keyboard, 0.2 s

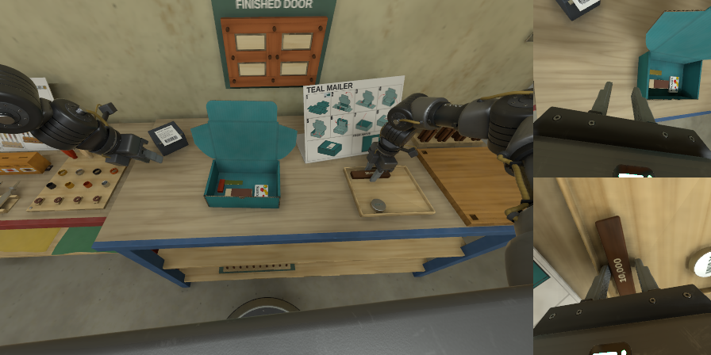R 412 603 496, 0 100 0, 4 0 -100, 44. L -333 415 398, 24 88 41, 97 -18 -18, 35. Base. Camera 626, 0 78 62, 100 0 0

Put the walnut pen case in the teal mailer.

R> r1 x24
